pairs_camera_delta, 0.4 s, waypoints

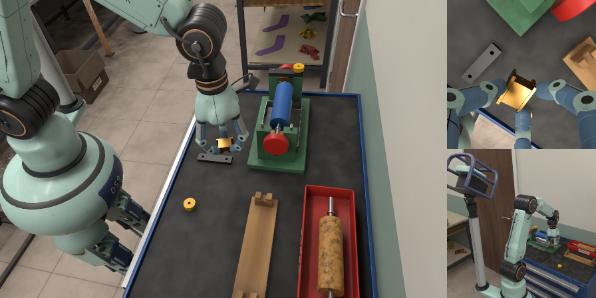R 2 -12 678, 15 70 70, 4 71 -71, 32, tips 0 -26 147, 18 14 147, -18 13 147. Base. Camera 1572, -12 -67 -74

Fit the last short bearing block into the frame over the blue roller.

position x=+88 y=-60 z=-26 rotation rx=-1.4 ry=+9.9 rz=+6.6 grip=-15 thumb thumb_x=+0 thumb_y=+12 thumb_z=-4 index index_x=+0 index_y=-6 index_z=-1 middle middle_x=+3 middle_y=-8 middle_z=-2 | base forward=+0 left=+0 turn_left=+0.0
